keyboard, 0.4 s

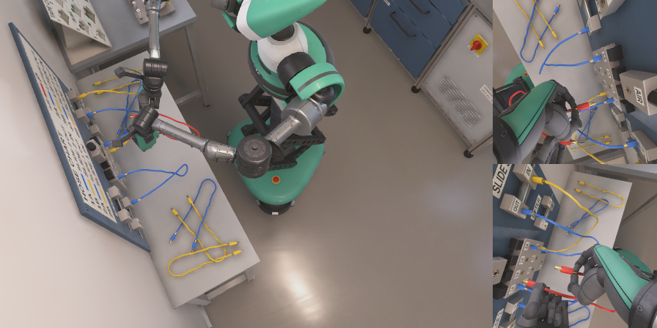R -380 1156 619, -15 67 -73, -36 65 67, 0, tips 18 37 105, 19 52 107, 6 45 62, -10 43 56, -22 42 51. L -413 1155 560, -65 55 53, -33 -83 46, 0, tips 18 -37 105, 19 -53 107, 7 -44 63, -10 -42 56, -22 -42 51. Base. Camera 2209, -2 93 36, 100 2 0

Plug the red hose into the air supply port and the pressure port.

L> a39 r3 s22 k1 j1
